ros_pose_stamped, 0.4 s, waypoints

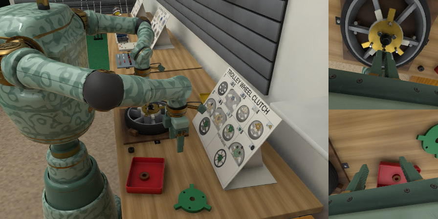R 495 -161 99, 0 0 -100, 35 -94 0, 70. L 350 115 114, 0 1 -100, 26 -97 0, 8. Base. Camera 504 -909 679, -6 86 -51, 100 6 -1
right_pose: {position: {x: 0.4948, y: -0.1606, z: 0.0994}, orientation: {x: -0.984, y: -0.177, z: 0.001, w: 0.001}}
right_gripper: {position: 0.0697}
left_pose: {position: {x: 0.3501, y: 0.1153, z: 0.1145}, orientation: {x: -0.991, y: -0.130, z: -0.003, w: 0.002}}
left_gripper: {position: 0.0079}
base: {forward: 0.0000, left: 0.0000, turn_left: 0.000}

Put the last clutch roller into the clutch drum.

right_pose: {position: {x: 0.5343, y: -0.2699, z: 0.0825}, orientation: {x: -0.848, y: -0.530, z: 0.003, w: 0.002}}
right_gripper: {position: 0.0967}
left_pose: {position: {x: 0.3504, y: 0.1160, z: 0.1055}, orientation: {x: -0.992, y: -0.130, z: -0.003, w: -0.001}}
left_gripper: {position: 0.0001}
